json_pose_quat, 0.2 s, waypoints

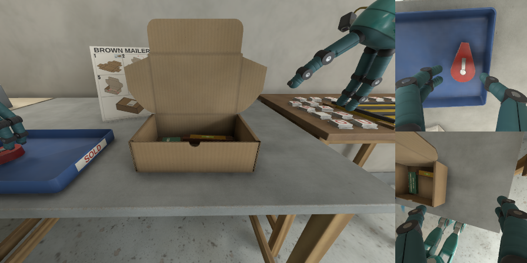R 490 -250 161, 16 34 -93, 17 -94 -31, 126, tips 0 -75 145, 12 75 147, -12 74 147. L 488 459 54, 1 1 -100, 8 100 1, 69, tips 0 44 145, 12 -42 147, -12 -43 147. Base. Head 0 26. Camera 197 0 219, 90 0 -44, 0 -100 0
{"right": {"position": [0.490, -0.250, 0.161], "rotation": [0.165, -0.979, -0.072, -0.095], "gripper": 0.126, "thumb": [0.000, -0.075, 0.145], "index": [0.012, 0.075, 0.147], "middle": [-0.012, 0.074, 0.147]}, "left": {"position": [0.488, 0.459, 0.054], "rotation": [0.004, 0.042, 0.999, 0.004], "gripper": 0.069, "thumb": [0.000, 0.044, 0.145], "index": [0.012, -0.042, 0.147], "middle": [-0.012, -0.043, 0.147]}, "base": [0.000, 0.000, 0.000], "head": [0.001, 0.459]}

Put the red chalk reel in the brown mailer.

{"right": {"position": [0.490, -0.250, 0.162], "thumb": [0.000, -0.075, 0.146], "index": [0.012, 0.074, 0.147], "middle": [-0.012, 0.073, 0.146]}, "left": {"position": [0.487, 0.459, 0.047], "gripper": 0.070, "index": [0.012, -0.043, 0.147], "middle": [-0.012, -0.043, 0.146]}, "head": [-0.001, 0.459]}
